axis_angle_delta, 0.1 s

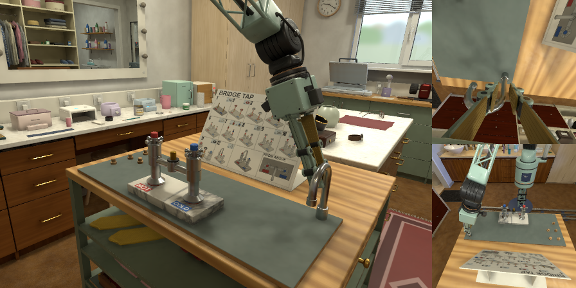R 985 -484 982, 2 -41 -91, 100 -1 3, 30. Camera 323 -681 1257, 75 59 -30, 63 -78 4

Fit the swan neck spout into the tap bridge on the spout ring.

position: 0.1 -1.6 -3.4; rotation: -0.35 -0.85 0.40 0.8; gripper: 2.7
